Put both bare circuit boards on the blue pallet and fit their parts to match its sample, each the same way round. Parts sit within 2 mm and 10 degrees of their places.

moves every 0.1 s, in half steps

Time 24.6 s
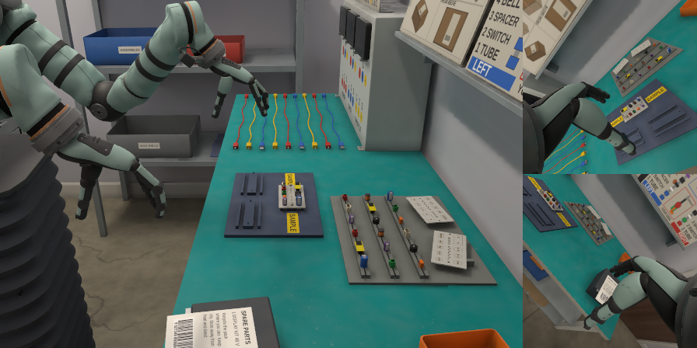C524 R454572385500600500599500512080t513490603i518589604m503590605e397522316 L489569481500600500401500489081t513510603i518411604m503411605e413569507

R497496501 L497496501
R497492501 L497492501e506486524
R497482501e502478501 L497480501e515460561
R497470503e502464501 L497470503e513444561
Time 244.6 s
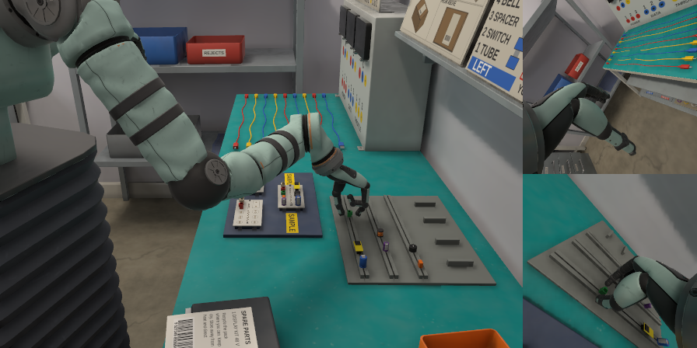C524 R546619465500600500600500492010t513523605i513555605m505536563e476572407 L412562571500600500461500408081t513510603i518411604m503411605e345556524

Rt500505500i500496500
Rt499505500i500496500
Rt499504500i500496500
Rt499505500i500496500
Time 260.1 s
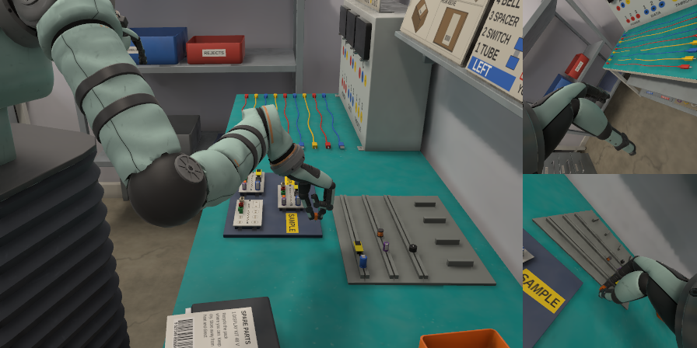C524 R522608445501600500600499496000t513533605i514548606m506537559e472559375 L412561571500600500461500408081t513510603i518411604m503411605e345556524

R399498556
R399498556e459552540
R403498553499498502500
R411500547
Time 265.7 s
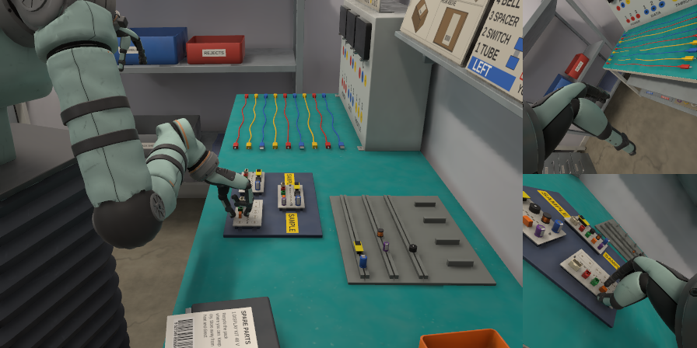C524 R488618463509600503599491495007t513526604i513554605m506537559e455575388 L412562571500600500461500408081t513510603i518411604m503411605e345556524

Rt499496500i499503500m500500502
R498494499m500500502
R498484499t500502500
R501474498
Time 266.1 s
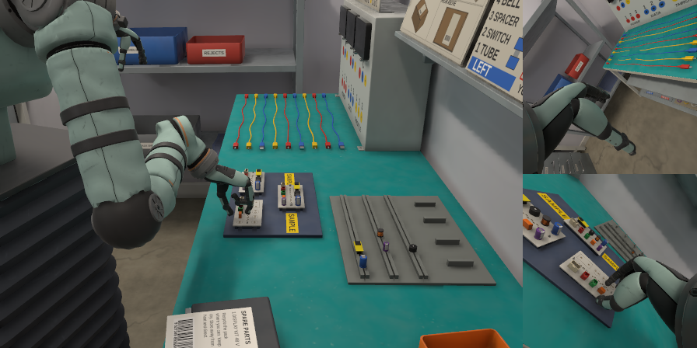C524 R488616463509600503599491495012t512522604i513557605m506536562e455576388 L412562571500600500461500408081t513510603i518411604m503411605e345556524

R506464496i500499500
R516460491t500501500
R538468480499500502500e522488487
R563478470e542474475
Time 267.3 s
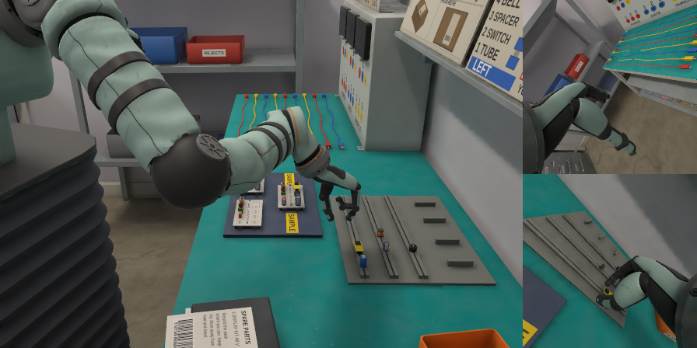C524 R539608441502600501600498497011t513523604i513556605m506536562e479554376 L412562571500600500461500408081t513510603i518411604m503411605e345556524

R584498459499500502500
R571500465e532470506
R556504472500500500500e524480509
R540508479500500500500
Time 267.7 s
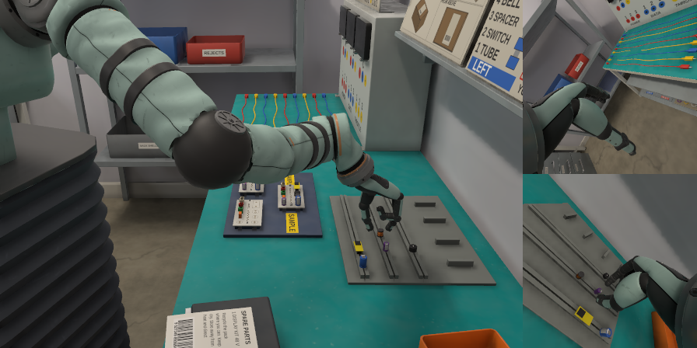C524 R555610434500600500600500497011t513523604i513556605m506536562e486547377 L412561571500600500461500408081t513510603i518411604m503411605e345556524

R521510489500500500500
R507510494
hold
R498498499
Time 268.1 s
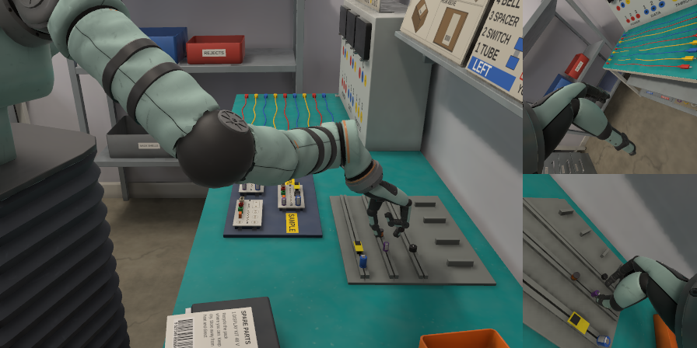C524 R557612433500600500600500497011t513523604i513556605m506536562e486548378 L412562571500600500461500408081t513510603i518411604m503411605e345556524

hold
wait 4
R498504499
R498514499
R498518499
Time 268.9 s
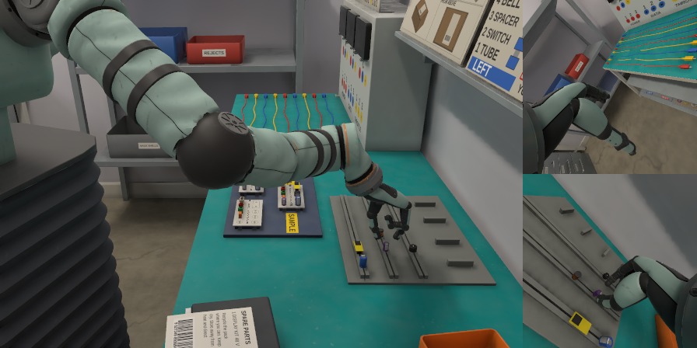C524 R557613433500600500600500497011t513523604i513556605m506536562e486549379 L412562571500600500461500408081t513510603i518411604m503411605e345556524

R498518499
R496516499
R496510499
R498504499
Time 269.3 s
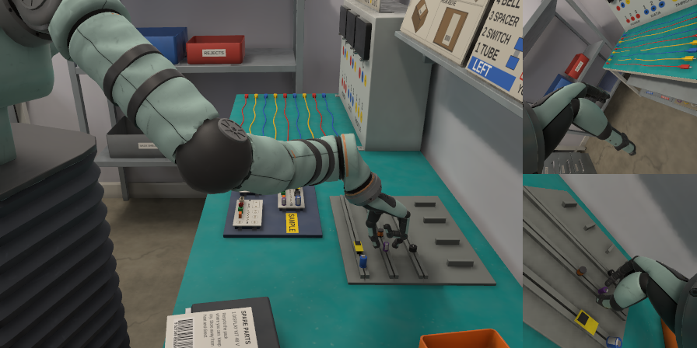C524 R557618433500600500600500497011t513523604i513556605m506536562e486551380 L412562571500600500461500408081t513510603i518411604m503411605e345556524

R498498499
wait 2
Rt500502500i500497500
Rt500504500i500495500
Rt500504500i500495500
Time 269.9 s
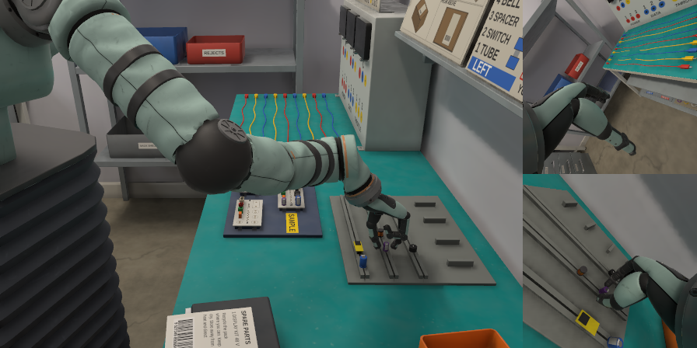C524 R557618433500600500600500497007t513525604i513553605m506536562e486551380 L412562571500600500461500408081t513510603i518411604m503411605e345556524

Rt500504500i501494500
Rt500504500i501494500
Rt500504500i501494500
Rt500504500i500497500
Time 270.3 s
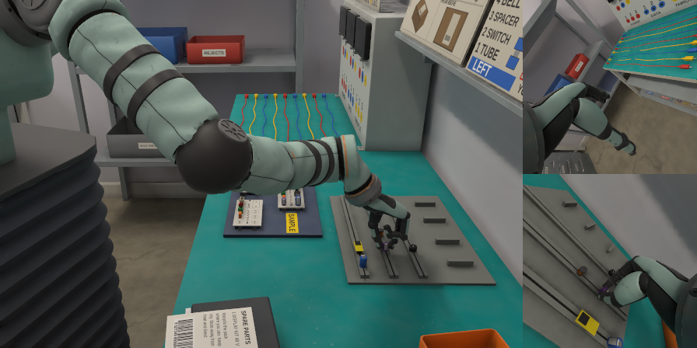C524 R557618433500600500600500497001t513528605i513548606m506536562e486551380 L412562571500600500461500408081t513510603i518411604m503411605e345556524

Rt500501500i500498499
R498496499m500500499
R498488499
R498478499t500501499
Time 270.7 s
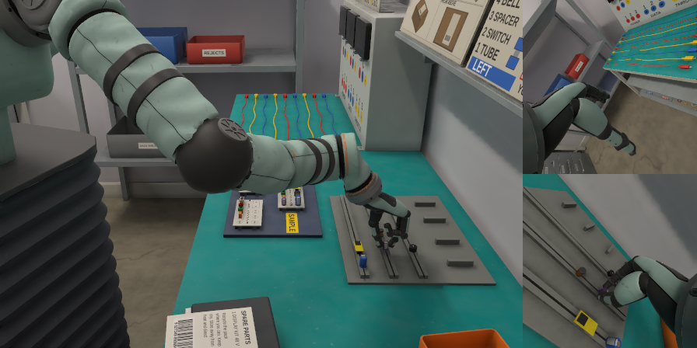C524 R557617433500600500600500496002t513528605i513548606m506536561e486551380 L412562571500600500461500408081t513510603i518411604m503411605e345556524

R496466500
R489458502
R471460508
R451466518
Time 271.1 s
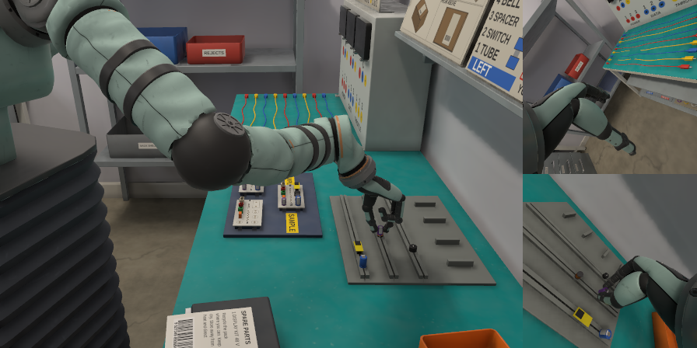C524 R553609435500600500600500497002t513528604i513548606m506536561e485548377 L412562571500600500461500408081t513510603i518411604m503411605e345556524

R428478526e484506485
R410488534
R400494537
R395498539
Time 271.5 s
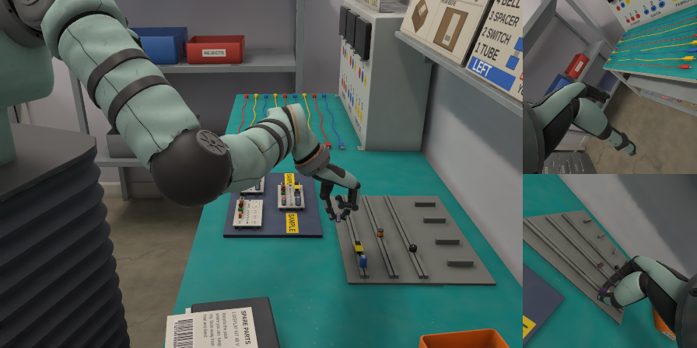C524 R536607441501600500600499496002t513528604i513548606m506536561e480552374 L412562571500600500461500408081t513510603i518411604m503411605e345556524

R395498539e467538509
R395498539e466540515
R397498540e460546521
R397498540e455550528
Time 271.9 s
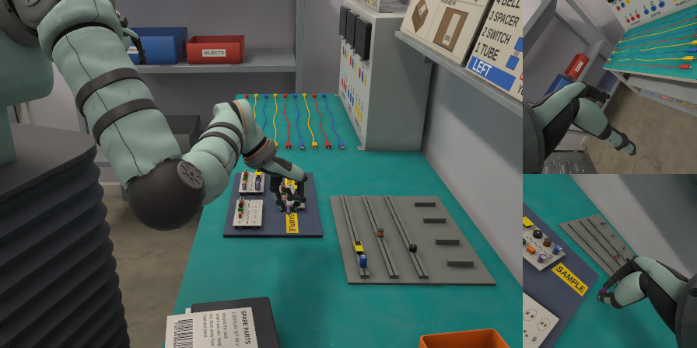C524 R510607450501600500600499496002t513528604i513548606m506536561e471561377 L412561571500600500461500408081t513510603i518411604m503411605e345556524

R403498536e453548529
R410500534e452544531
R425506529
R440510522
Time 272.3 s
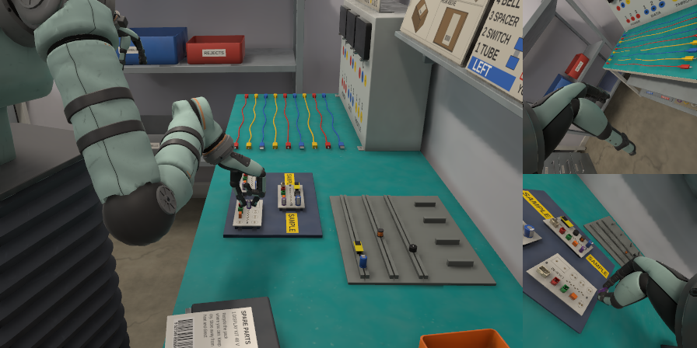C524 R492608457501600500600499496002t513528604i513548606m506536561e460571383 L412562571500600500461500408081t513510603i518411604m503411605e345556524

R461520513499498502500
R479526505
R491524501
R498516499e509498499
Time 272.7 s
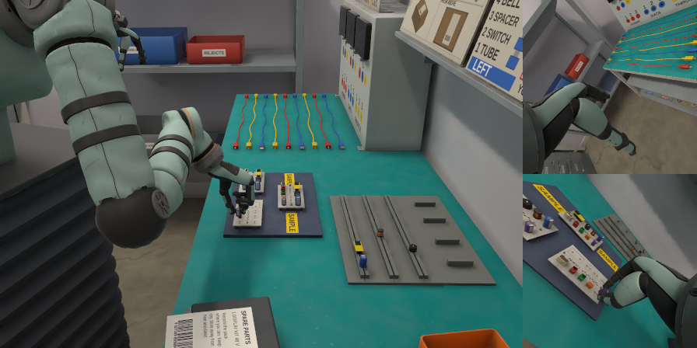C524 R488614459500600500600500497002t513527604i513548606m506536561e457573384 L412562571500600500461500408081t513510603i518411604m503411605e345556524

R499506497e509498499
Re504498500
hold
hold
R498498499
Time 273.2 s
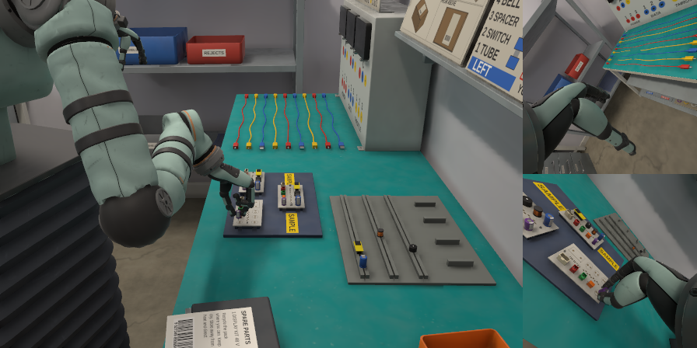C524 R488614459500600500600500497002t513528604i513548606m506536561e459572384 L412562571500600500461500408081t513510603i518411604m503411605e345556524

hold
hold
R500500500
R502504501502502501500
R501504498
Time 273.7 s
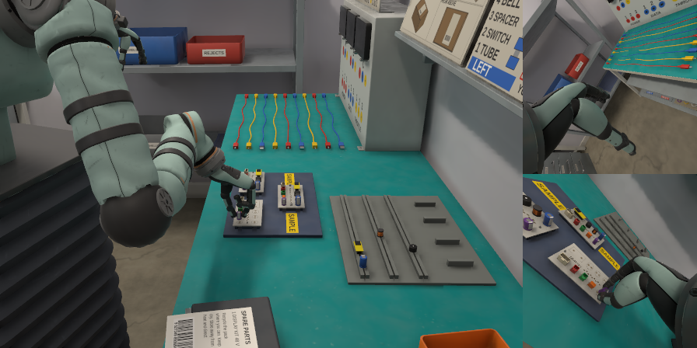C524 R488615459499600501600501496002t513528604i513548606m506536561e459572384 L412562571500600500461500408081t513510603i518411604m503411605e345556524

R499502497
R498500499
R498502499
R498502499
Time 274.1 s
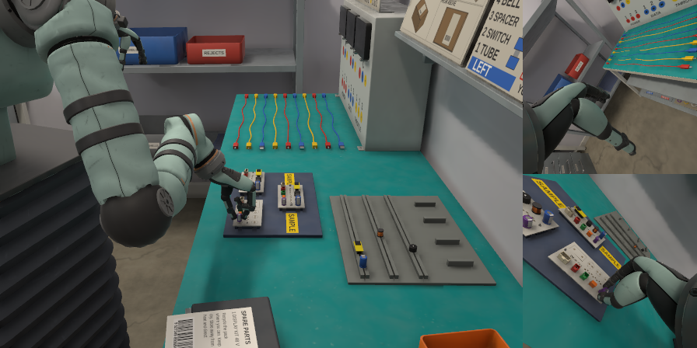C524 R488616459499600501600501496002t513528604i513548606m506536561e459572384 L412562571500600500461500408081t513510603i518411604m503411605e345556524

R498502499
hold
hold
hold
Ri500499500
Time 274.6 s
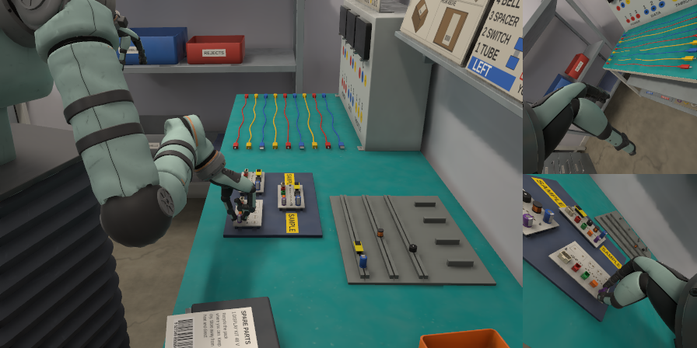C524 R488617459499600501600501496002t513528604i513548606m506536561e459572384 L412562571500600500461500408081t513510603i518411604m503411605e345556524

Rt500499500i500499500
Ri500501500
Rt500498500i500502500
Rt500498500i500503500
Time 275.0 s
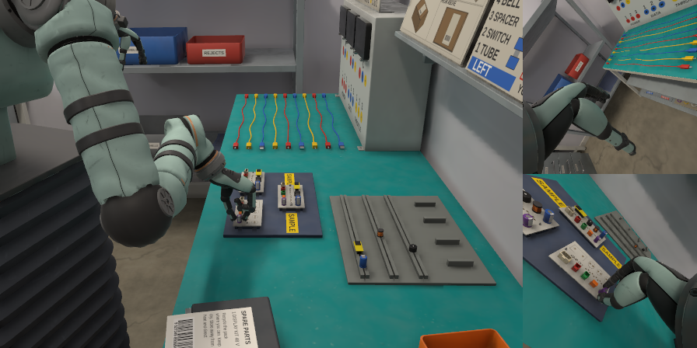C524 R488617459499600501600501496004t512526604i513549606m506536561e459572384 L412562571500600500461500408081t513510603i518411604m503411605e345556524

Rt500496500i499505500
Rt500496500i499507500m500500501
Rt500498500
hold
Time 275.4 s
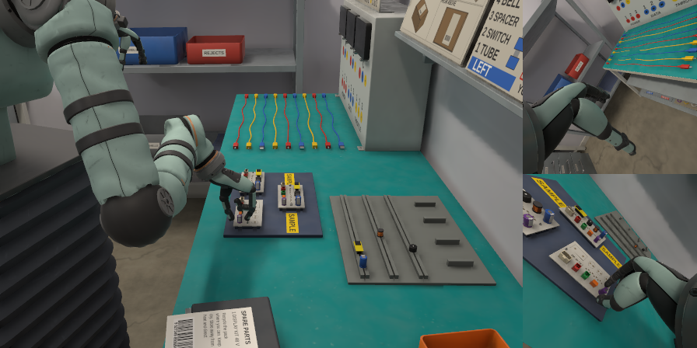C524 R488617459499600501600501496010t512523604i513555606m506536562e459572384 L412562571500600500461500408081t513510603i518411604m503411605e345556524

Ri500503500
R498492499i500501500
R498482499
R501472498
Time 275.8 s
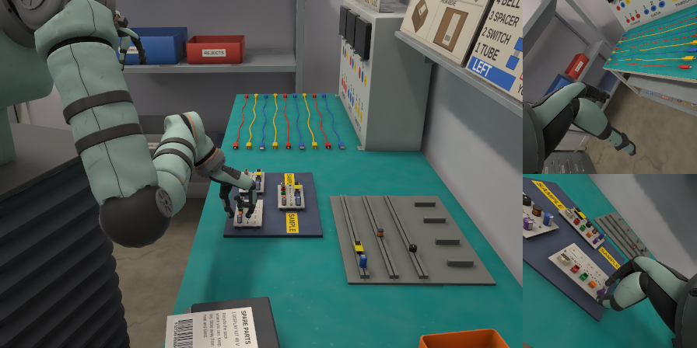C524 R488615459499600501600501497011t512523604i513557606m506536562e459572384 L412562571500600500461500408081t513510603i518411604m503411605e345556524

R508464495
R525464490e515490493
R550472481e535478486
R573482472e545468478
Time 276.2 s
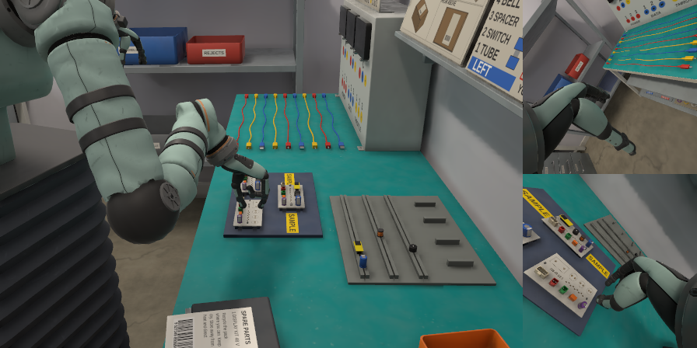C524 R495609457499600501600501496011t512523604i513557606m506536562e462570383 L412562571500600500461500408081t513510603i518411604m503411605e345556524

R591492468e552458475
R601496466e556452476
R602496462e553452479
R600494463e547454484
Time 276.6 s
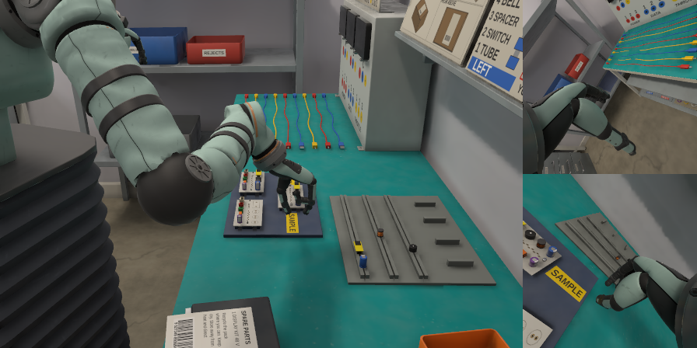C524 R520608448499600501600501496011t512523604i513557606m506536562e474560377 L412562571500600500461500408081t513510603i518411604m503411605e345556524

R602494464e542456490
R602496464e539460498
R602496464499500497500e537464503
R600496463
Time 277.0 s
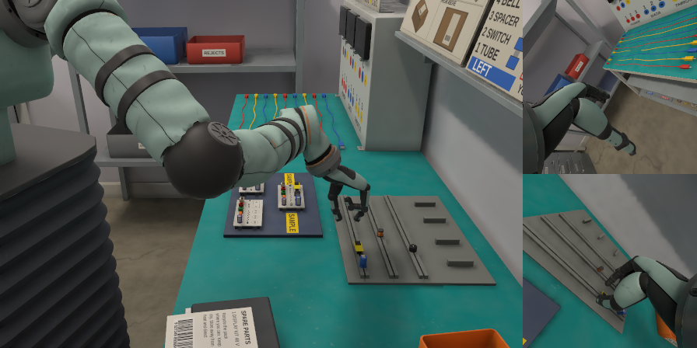C524 R543608441499600500600501497011t512523604i513557606m506536562e483551377 L412561571500600500461500408081t513510603i518411604m503411605e345556524

R599496465
R592498467
R580498470
R565504476
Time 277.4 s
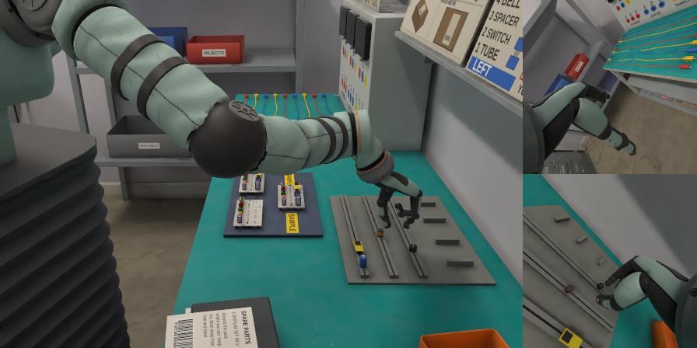C524 R563608434499600501600501496011t512523604i513557606m506536562e490546381 L412562571500600500461500408081t513510603i518411604m503411605e345556524

R548512482
R528516487
R511516494
R501510498
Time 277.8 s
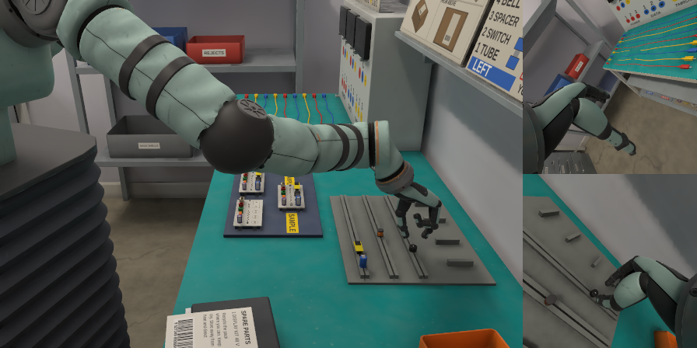C524 R569612432499600500600501496011t512523604i513557606m506536562e492547385 L412562571500600500461500408081t513510603i518411604m503411605e345556524

hold
R496498500
hold
hold
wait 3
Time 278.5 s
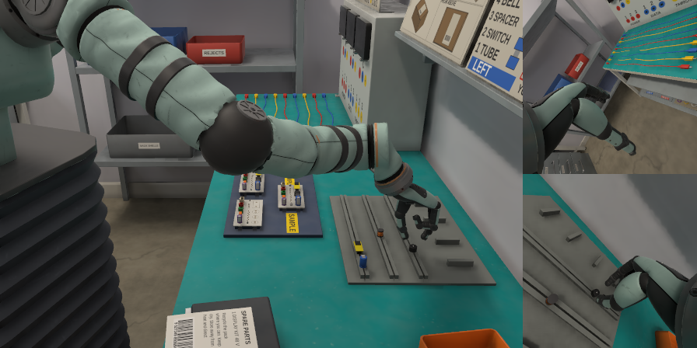C524 R569613432500600500600500496011t512523604i513557606m506536562e492547385 L412562571500600500461500408081t513510603i518411604m503411605e345556524

R498504499
R500514500
R500518500
R497520501
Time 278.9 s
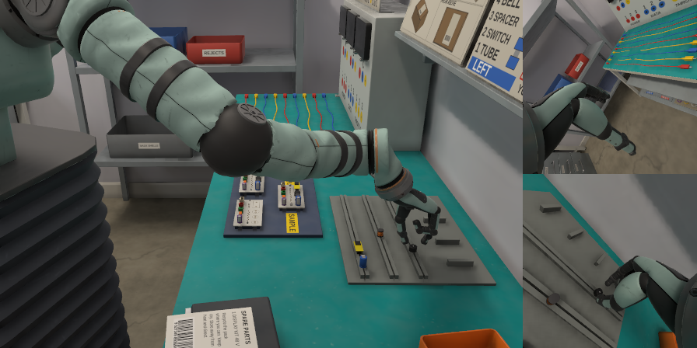C524 R570616433500600500600500497011t512523604i513557606m506536562e492549387 L412562571500600500461500408081t513510603i518411604m503411605e345556524

R496516500
R498510499
hold
hold
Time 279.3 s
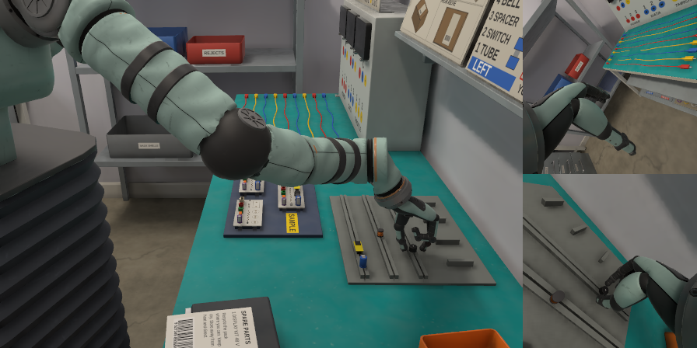C524 R570619433500600500600500496011t512523604i513557606m506536562e492550389 L412562571500600500461500408081t513510603i518411604m503411605e345556524

hold
R496496499t500505500i500494500
hold
Rt500505500i500494500
Rt500504500i501493500
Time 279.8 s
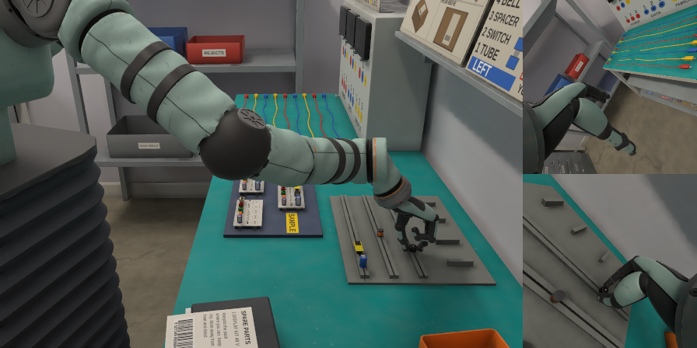C524 R569619433500600500600500496005t512527605i513552606m506536562e491550388 L412562571500600500461500408081t513510603i518411604m503411605e345556524

Rt500501500i500497499
hold
R496492499m500500499
R498482499
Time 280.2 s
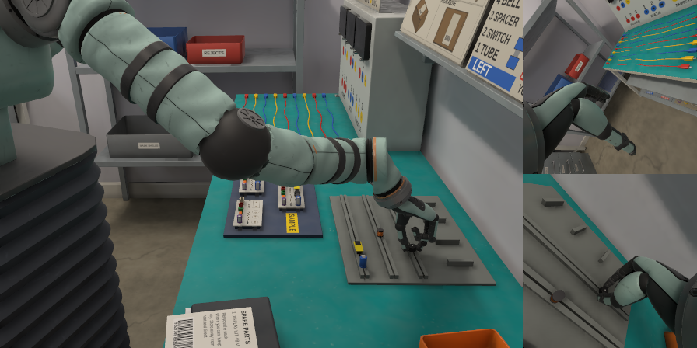C524 R569619433500600500600500497004t512526605i513550605m506536562e491550388 L412562571500600500461500408081t513510603i518411604m503411605e345556524

R497470501
R493458502
R477454509e502478477
R454462521
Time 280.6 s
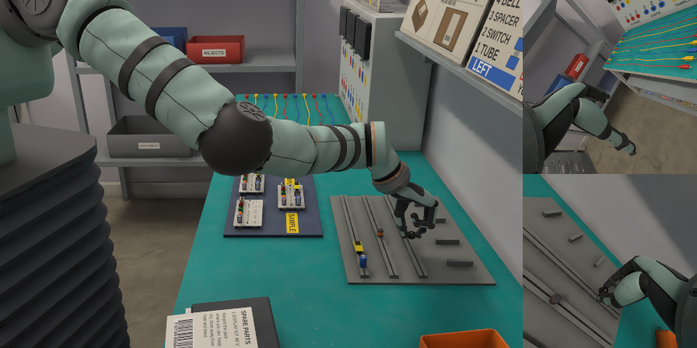C524 R567611434500600500600500496005t512526605i513550605m506536561e492547384 L412562571500600500461500408081t513510603i518411604m503411605e345556524

R430474533
R410486545
R399494551
R394496554
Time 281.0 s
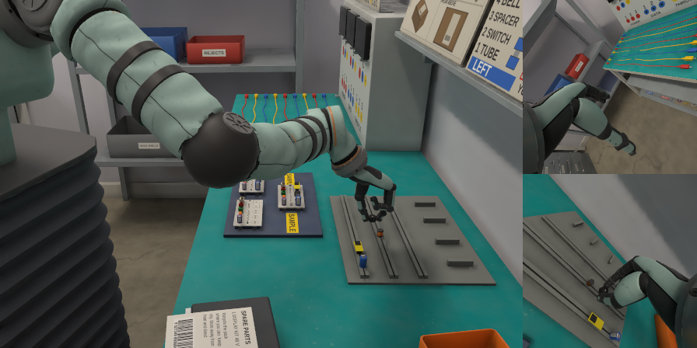C524 R549608443500600500600500496005t512526605i513550605m506536561e487550380 L412562571500600500461500408081t513510603i518411604m503411605e345556524

R394498554
R395498552e472540517
R394498554e470544523
R394498554e464552531
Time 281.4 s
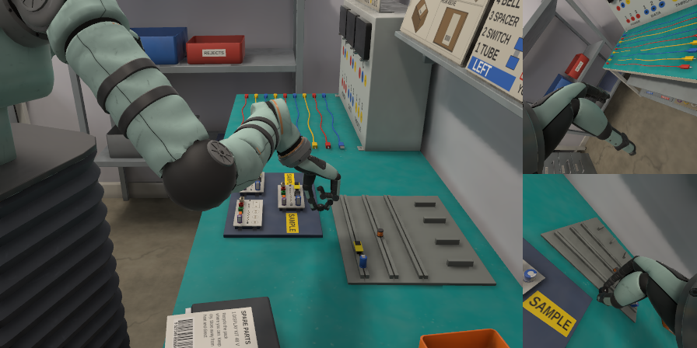C524 R526608454500600500600500496005t512526605i513550605m506536561e480559383 L412561571500600500461500408081t513510603i518411604m503411605e345556524

R396498553e460556538
R402498550e456554543
R410502545e456546541
R424506537e460536538
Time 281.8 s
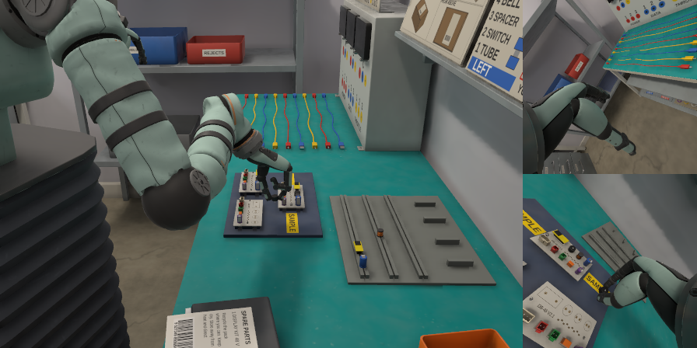C524 R507608464500600500600500496005t512526605i513550605m506536561e470571391 L412562571500600500461500408081t513510603i518411604m503411605e345556524

R445514526e470524527
R466524515e486512514
R483526506
R495520502
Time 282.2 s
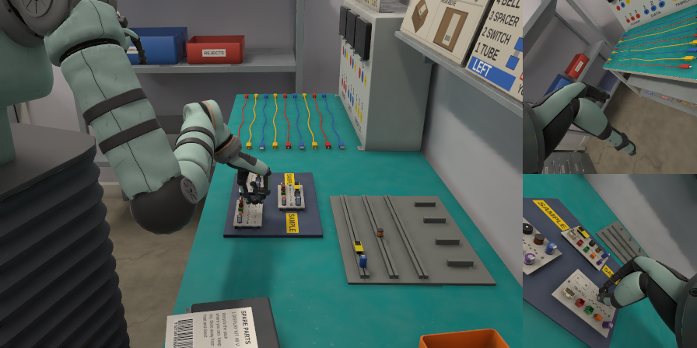C524 R496613469500600500600500496005t512526605i513550605m506536561e466574395 L412562571500600500461500408081t513510603i518411604m503411605e345556524

R498512499
R499504497
hold
hold
hold
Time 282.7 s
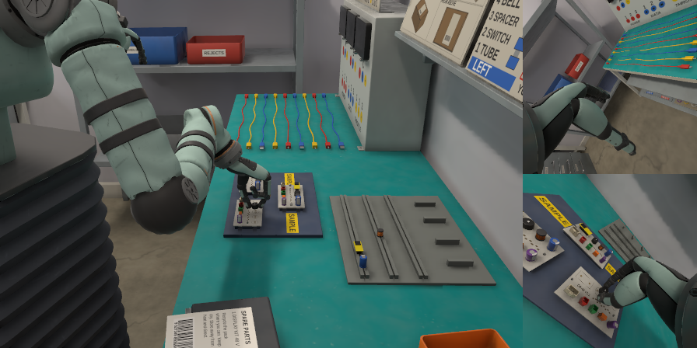C524 R496616469500600500600500496005t512526605i513550605m506536561e466574395 L412562571500600500461500408081t513510603i518411604m503411605e345556524

hold
hold
R500498500500498504500
R502500501498498510500
R502500501
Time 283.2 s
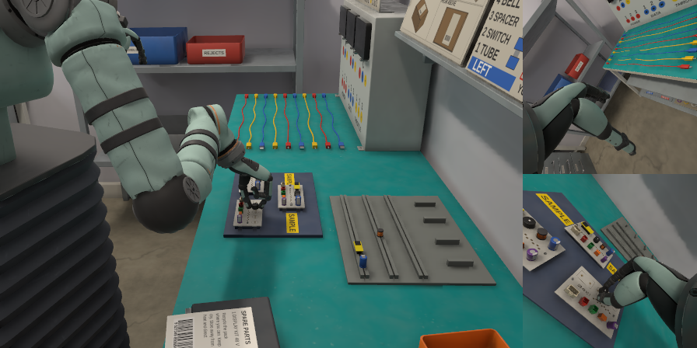C524 R496616469495600499600505497005t512526605i513550605m506536561e466574395 L412562571500600500461500408081t513510603i518411604m503411605e345556524

R500500500
R499500497
R499500497
R498500499
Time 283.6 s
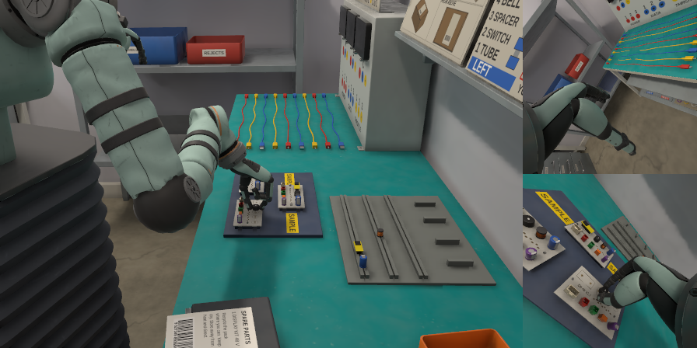C524 R497617469495600499600505497005t512526605i513550605m506536561e467574395 L412562571500600500461500408081t513510603i518411604m503411605e345556524

R498500499
R498500499
R498500499
R498500499
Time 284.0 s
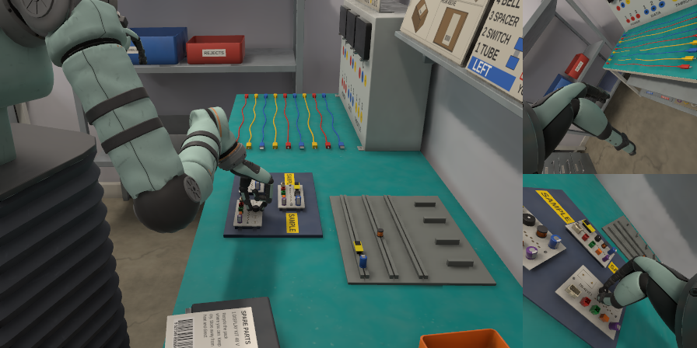C524 R497617469495600499600505497005t512526605i513550605m506536561e467574395 L412562571500600500461500408081t513510603i518411604m503411605e345556524

hold
hold
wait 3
R498498499
R498500499
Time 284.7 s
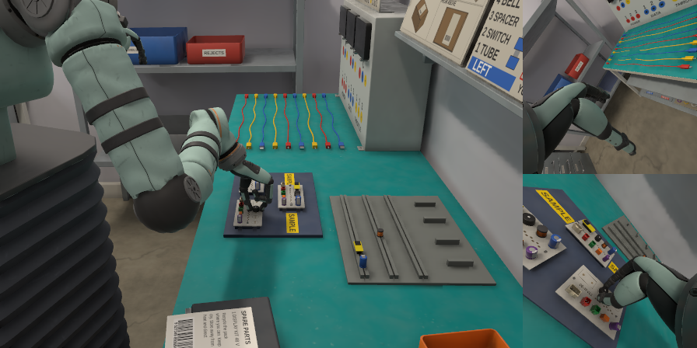C524 R497618469495600499600505497004t512526605i513550605m506536561e467574395 L412562571500600500461500408081t513510603i518411604m503411605e345556524

hold
hold
hold
Rt500501500i500499500
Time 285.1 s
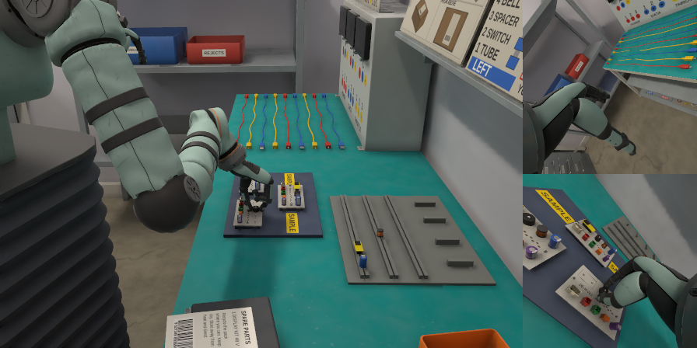C524 R497618469495600499600505497005t512526605i513550605m506536561e467574395 L412562571500600500461500408081t513510603i518411604m503411605e345556524

Rt500501500i500501500
Rt500499500
Rt500498500i500502500
Rt500497500i500503500
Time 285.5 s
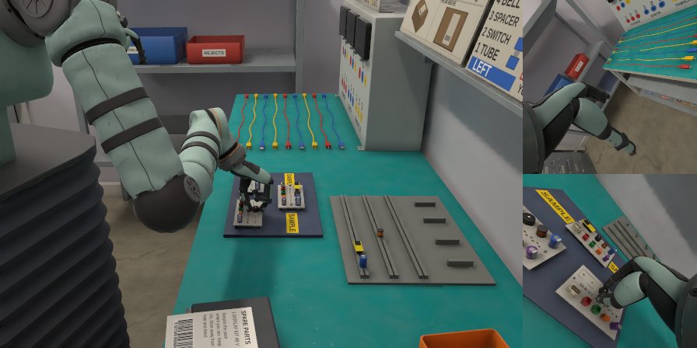C524 R497618469495600499600505497006t512525605i513550605m506536561e467574395 L412562571500600500461500408081t513510603i518411604m503411605e345556524

Rt500497500i499504500
Rt500497500i499506501
Ri499506501
Ri499507501
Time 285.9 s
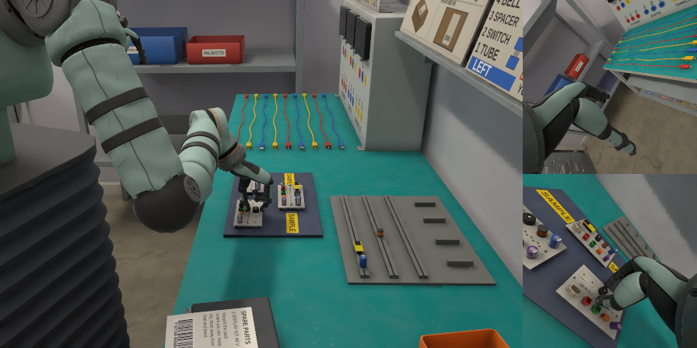C524 R497618469495600499600505497011t512521605i513554605m506536561e467574395 L412562571500600500461500408081t513510603i518411604m503411605e345556524

Ri500503500
Rt501500500i501500500m500500501
hold
R498492499i500499500
R498480499t501501499
